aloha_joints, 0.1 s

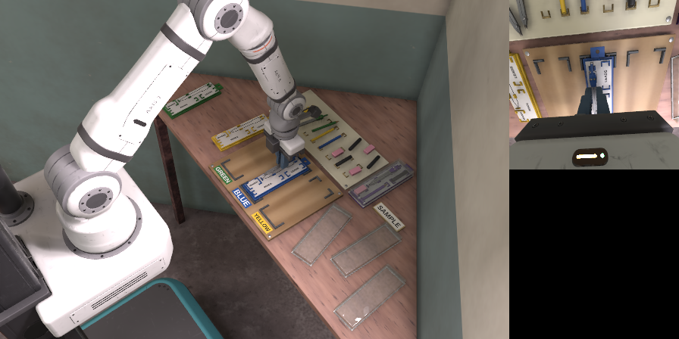R joints 2 44 114 0 22 0, 537 -19 48, 0 0 -100, -4 -100 0, 8. Torso joints 572. Base. Camera -39 -668 1151, 36 49 -80, 80 -60 0
[0.038, 0.775, 1.991, -0.005, 0.379, 0.007, 0.07, 0.572, 0.000, 0.000, 0.000]

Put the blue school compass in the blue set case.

[0.037, 0.790, 1.990, -0.005, 0.365, 0.008, 0.00, 0.572, 0.000, 0.000, 0.000]
